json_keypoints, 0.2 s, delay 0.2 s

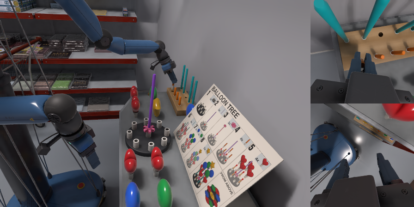R 379 -159 122, 12 18 -98, 86 -51 1, 63. L 603 523 121, 50 -1 -87, -2 -100 0, 11. Base. Camera 644 -562 622, -12 84 -53, 98 17 6
{"right": {"points": [365.0, -181.4, 239.1, 343.1, -138.2, 121.7, 414.5, -180.6, 122.2]}, "left": {"points": [542.7, 524.9, 225.2, 602.3, 508.1, 121.3, 603.0, 538.7, 121.3]}, "base": [0.0, 0.0, 0.000]}

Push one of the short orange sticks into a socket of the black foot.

{"right": {"points": [365.0, -181.6, 239.0, 343.1, -138.4, 121.6, 414.5, -180.8, 122.1]}, "left": {"points": [532.7, 460.2, 252.3, 589.5, 441.2, 147.8, 592.5, 461.0, 147.8]}, "base": [0.0, 0.1, 0.000]}
